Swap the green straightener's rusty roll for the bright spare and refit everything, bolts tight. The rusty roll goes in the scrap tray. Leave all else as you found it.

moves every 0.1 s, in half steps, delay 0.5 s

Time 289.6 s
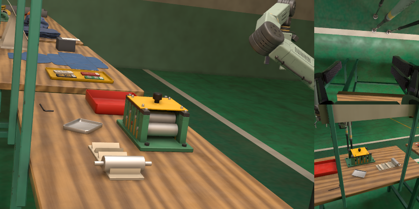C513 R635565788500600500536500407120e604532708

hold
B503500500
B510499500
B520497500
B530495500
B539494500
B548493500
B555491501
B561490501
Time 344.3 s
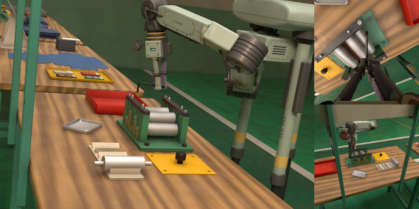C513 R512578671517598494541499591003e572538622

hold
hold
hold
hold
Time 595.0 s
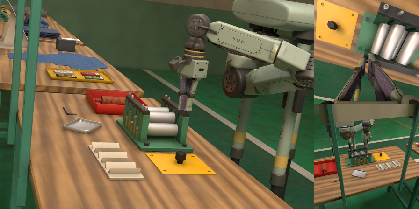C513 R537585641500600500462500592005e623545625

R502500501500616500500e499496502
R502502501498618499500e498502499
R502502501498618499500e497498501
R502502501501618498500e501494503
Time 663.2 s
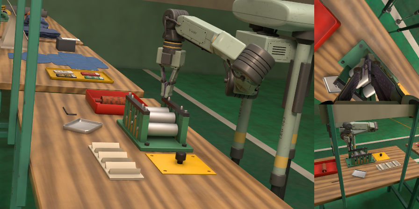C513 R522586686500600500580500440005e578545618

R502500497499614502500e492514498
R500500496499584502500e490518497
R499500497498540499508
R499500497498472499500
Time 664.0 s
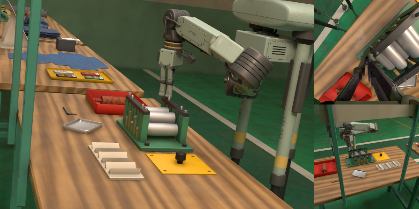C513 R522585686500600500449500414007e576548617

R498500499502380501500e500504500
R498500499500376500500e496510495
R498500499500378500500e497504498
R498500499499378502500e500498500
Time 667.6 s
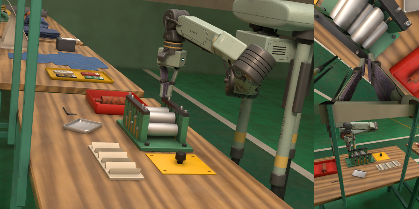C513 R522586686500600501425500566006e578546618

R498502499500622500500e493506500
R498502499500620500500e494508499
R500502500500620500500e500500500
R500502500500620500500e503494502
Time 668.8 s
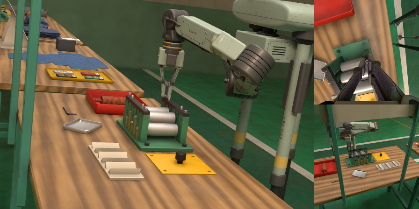C513 R522586686500600500598500480005e577546618

R501502498500620500500e495510497
R501502498500620500500e497502501
R501502498499614502500e489520496
R499502497499582502500
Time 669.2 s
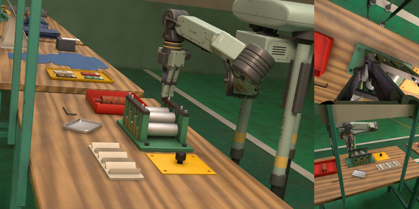C513 R522586687500600500546500411005e578545618

R499502497498540499508
R499502497498472499500
R498502499500412500500e539442512
R500498500499384502500
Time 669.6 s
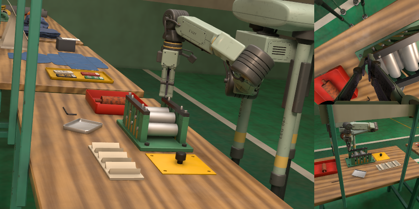C513 R522586687500600500463500407005e576547617

R500498500500378500500
R498500499502376501500e527460516
R498500499502378501500e510492503
R500500500500378500500e500500500
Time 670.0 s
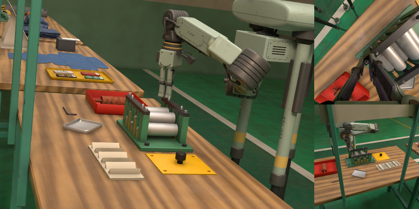C513 R522586686500600500475500403014e578545618

R500500500500376500500e497504498
R500500500500380500500e497506498
R499500497500378500500e499506497
R499500497500378500500e502500501
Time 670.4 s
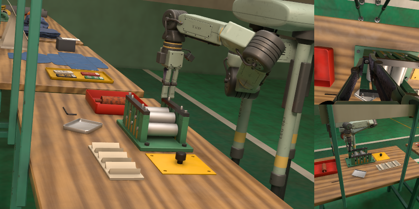C513 R522586686500600500559500419014e584535621

R500500500500376500500e502498501
R500500500500378500500e503496502
R500500500500378500500e502498501
R501500498500378500500e503500499
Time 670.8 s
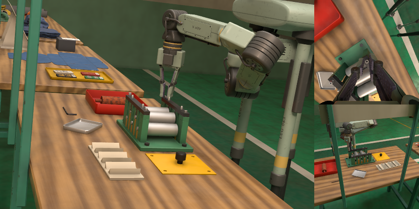C513 R522586686500600500600500495014e583536621

R503500499500378500500e499506497
R503500499500378500500e498504499
R500500500500376500500e498504499
R500500500500378500500e499500502
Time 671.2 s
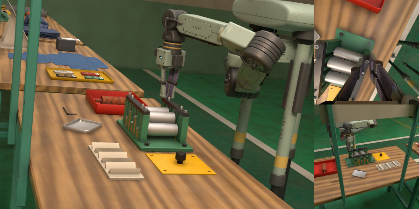C513 R522586686500600500566500575014e584535621

R500500500500378500500e501496503
R502500501500378500500e502494504
R502500501500378500500e501496503
R502500501500380500500e501498503
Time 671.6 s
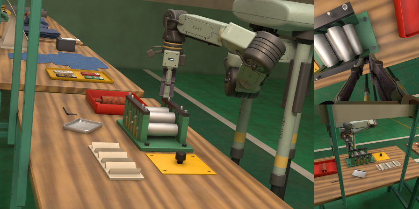C513 R522586686500600500483500598014e584536621

R500500500500376500500e502494504
R499500502500378500500e512476512
R499500502500384500500
R500500500500426500500e523460521
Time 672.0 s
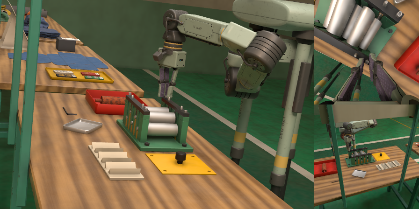C513 R522586686500600500413500549014e585535621

R500500500500474500500
R500500500
hold
hold
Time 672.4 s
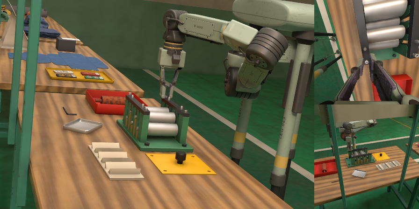C513 R522586686500600500407500464014e588529624

hold
R500500500500548500493
R500500500500596500500e460564469
R498500499500616500500
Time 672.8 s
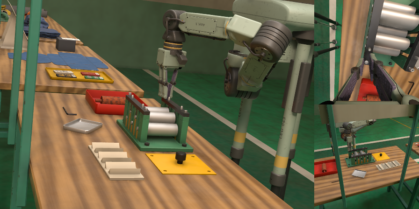C513 R522586686500600500412500453014e589528625

R499502497500620500500
R499502497500622500500e465556484
R499502497498620499500e484520495
R498502499497620501500e496502500
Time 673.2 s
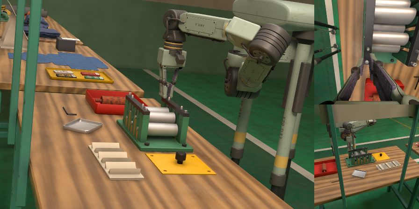C513 R522586686500600500401500485008e585534622

R498502499499620502500e502498501
R498502499500620500500e498504499
R498502499500618500500e498504499
R498502499500620500500e502498501
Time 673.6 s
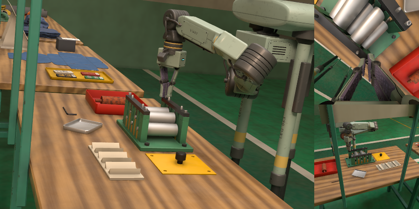C513 R522586686500600500425500566006e578545618

R498502499500618500500e503494502
R498502499500618500500e503496502
R500502500500620500500e496506500
R500502500500622500500e493508500
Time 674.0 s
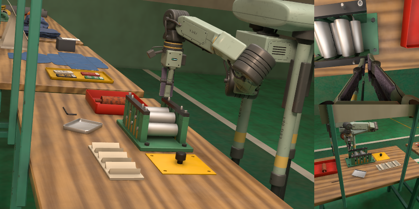C513 R522586686500600500502500600005e578545618

R500502500498620499500e497498501
R500502500498620499500e504492500
R500502500500620500500e505492503
R501502498500620500500e496508500
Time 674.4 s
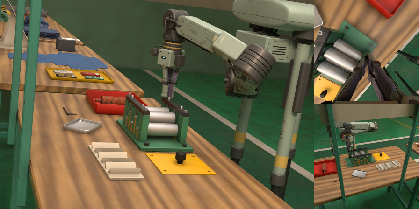C513 R522586686500600500578500563005e578545618

R501502498500618500500e494510499
R501502498498622499500e498500499
R501502498498620499500e505488503
R501502498498622499500e506490501
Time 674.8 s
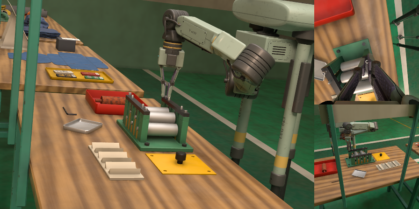C513 R522586686500600500598500480005e578545618

R501502498500618500500e498506499
R501502498500618500500e493514496
R499502497500612500500e481532493
R499502497498586499500
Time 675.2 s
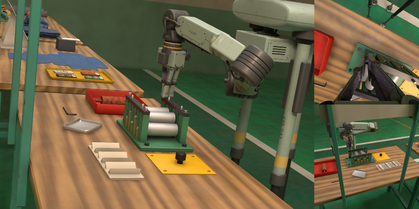C513 R522586687500600500548500412005e577545618

R499502497500542500508
R499502497499472502500
R499502497499412502500e538446511
R500500500500384500500
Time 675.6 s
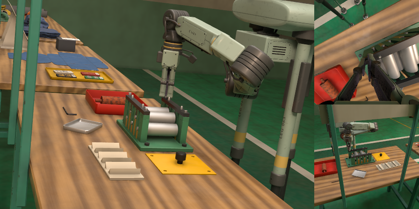C513 R522586687500600501466501406005e576548617

R499498502500376500500
R498500499500376500500e531448518
R498500499500376500500e514478508
R498500499502378501500e504500500
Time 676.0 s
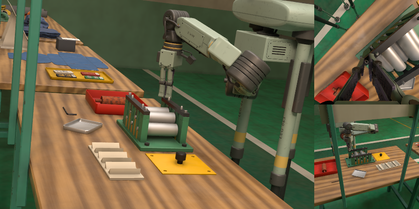C513 R522586686500600500476500403014e577546617

R498500499500378500500e499504497
R500500500500376500500e498504499
R500500500500380500500e501500498
R501500498500378500500e504498500
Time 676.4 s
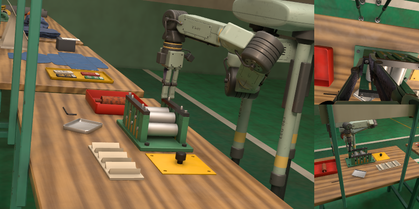C513 R522586686500600500561500421014e583535621

R501500498500378500500e504498500
R501500498499378502500e503502499
R500500500499378502500e498504499
R500500500500380500500e503496502
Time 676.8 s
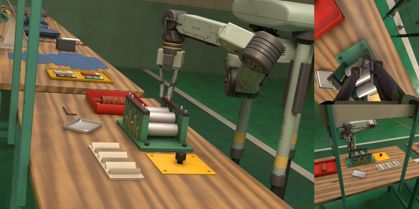C513 R522586686500600500600500498014e583536621

R500500500500376500500e505490503
R501500498500378500500e505492503
R503500499500380500500e504498500
R502500501500378500500e502498501
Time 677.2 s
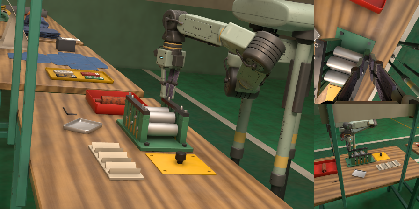C513 R522586686500600500565500576014e584536621

R500500500500376500500e498502499
R500500500500376500500e498502499
R500500500500376500500e495508497
R501500503500380500500e493510496
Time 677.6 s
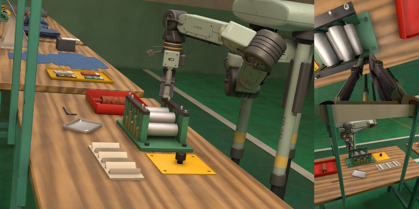C513 R522586686500600500482500598014e585534621

R501500503500380500500e508486507
R500500500500376500500e520464517
R500500500500384500500e520464517
R500500500500428500500
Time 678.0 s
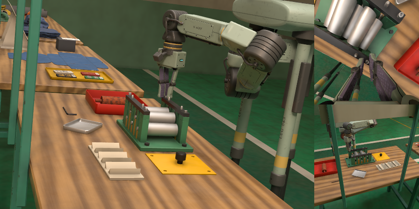C513 R522586686500600500411500546014e584535621

R500500500500472500500
hold
hold
R500500500500550500493e478538482
